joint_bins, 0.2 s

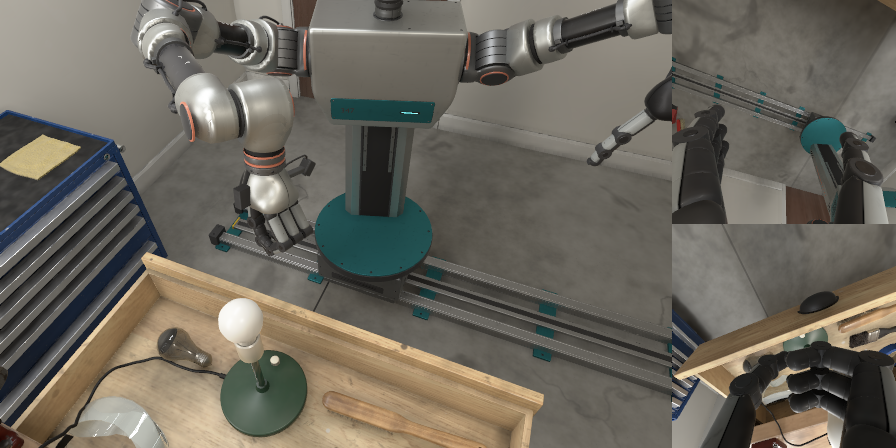R joints 125 24 -121 69 -64 80 160, 664 -174 210, 22 -3 -97, 54 83 10, 0, tips 0 0 145, 23 11 108, 0 11 108, -23 11 108. L joints 148 50 -133 73 -59 105 -76, 523 418 313, 0 0 -100, 0 -100 0, 126, tips 0 76 145, 23 -74 147, 0 -74 147, -23 -74 147. Torso joints 444. Base. Camera 1129 -12 785, -67 -7 -74, -9 100 -2

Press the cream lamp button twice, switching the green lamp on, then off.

137 133 129 141 129 131 135 0 128 128 128 128 128 128 128 128 128 128 128 128 128 128 128 128 128 128 128 255 128 128 128 128 128 128 128 128 128 128 128 128 128 128 128 128
